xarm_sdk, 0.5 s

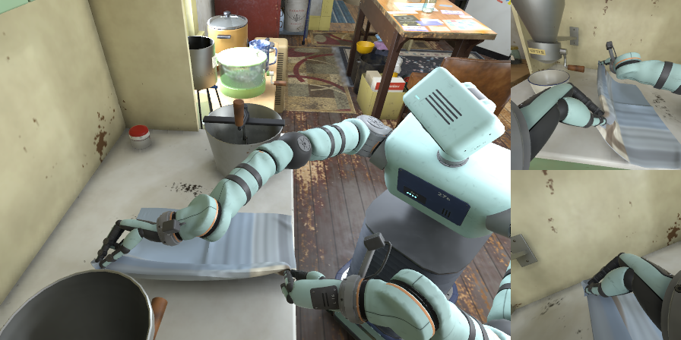R 916 -287 121, 92 11 -39, 16 -98 11, 0, tips 13 34 106, 14 45 106, 5 38 54. L 678 -45 122, -28 -73 -62, -93 36 0, 0, tips 11 -33 106, 14 -44 106, 5 -38 54. Camera 928 146 625, -50 -57 -65, -76 65 1
right.set_servo_cartesian([916.2, -287.2, 120.5, 164.8, -66.4, 23.2])
right.set_gripper_position(0)
right.move_thumb(12.6, 34.0, 105.5)
right.move_index(14.2, 44.8, 105.9)
right.move_middle(5.3, 37.8, 53.6)
left.set_servo_cartesian([678.0, -44.6, 122.3, -179.9, -51.8, -111.0])
left.set_gripper_position(0)
left.move_thumb(10.9, -32.6, 105.7)
left.move_index(13.9, -43.6, 105.6)
left.move_middle(5.5, -37.6, 53.8)

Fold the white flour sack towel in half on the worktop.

right.set_servo_cartesian([912.5, -293.2, 203.4, 149.4, -69.6, 38.7])
right.move_thumb(13.3, 44.6, 101.5)
right.move_index(15.6, 33.2, 101.7)
right.move_middle(5.3, 37.8, 53.7)
left.set_servo_cartesian([673.5, -50.9, 205.2, -179.7, -48.8, -110.6])
left.set_gripper_position(6)
left.move_thumb(13.6, -46.5, 101.4)
left.move_index(15.8, -32.0, 101.7)
left.move_middle(5.5, -37.1, 53.2)
